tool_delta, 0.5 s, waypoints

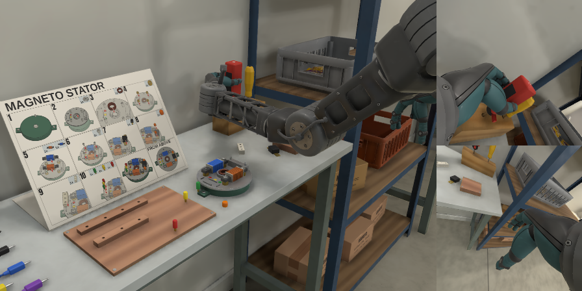R 505 421 1030, 0 100 0, -27 0 96, 86, tips 15 -4 125, 24 97 125, 6 98 125, -10 40 66. L 46 358 1308, 69 11 72, 72 2 -69, 35, tips 15 -22 124, 21 -72 125, 4 -73 125, -13 -73 122. Base. Camera 529, 0 41 91, 100 -1 0

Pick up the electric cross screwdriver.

R500500500500500500501t500500500i500501500m500500500r500500500 L535499496500500499485t506457481i499526491m501516495r501506498 B500500500
